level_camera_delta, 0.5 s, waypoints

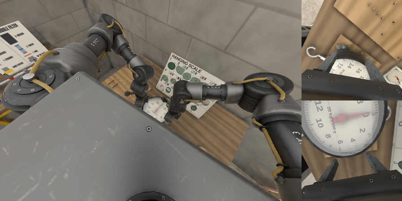R 127 640 201, 1 100 1, 62 -1 79, 80. L -56 641 298, 1 100 1, 31 -1 95, 80. Base. Head 34 63. Camera 726, 0 89 45, 100 0 0

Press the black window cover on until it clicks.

R490506506499500501500 L511506494500500500500 B500500501 E496499
